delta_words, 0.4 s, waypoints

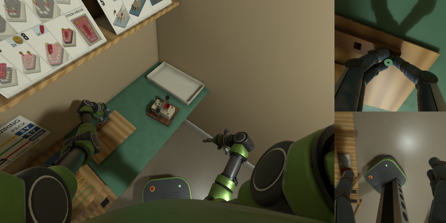R 304 863 254, 3 100 6, 89 0 -46, 126, tips 0 -75 146, 12 74 147, -12 74 147. L -454 925 486, -3 100 -5, 44 6 89, 4, tips 0 11 145, 12 -10 147, -12 -9 147. Base. Camera 970, 0 86 51, 100 0 0

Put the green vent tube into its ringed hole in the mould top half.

R right 0 L right 15 up 55 away 4 tipaway 5 tipleft 2 close 4t500496499i500504499m500502499 B500500500
